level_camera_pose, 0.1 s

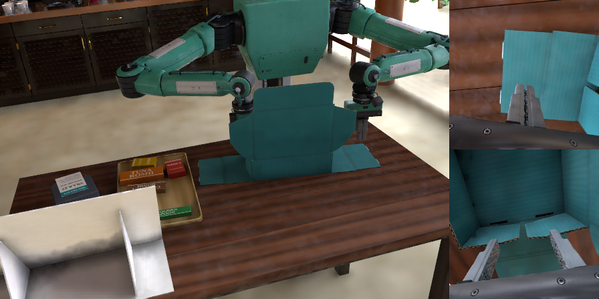R 23 661 1233, 1 100 -2, 8 -2 -100, 71. L 405 674 1271, 0 99 -11, -100 0 0, 2. Base. Camera 749, -3 48 88, 100 7 0
R506665558501600498508498400071 L601669568500599489400500500002 B500500500

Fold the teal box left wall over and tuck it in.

R506667558501600499508499400072 L612674568500600497400500502000
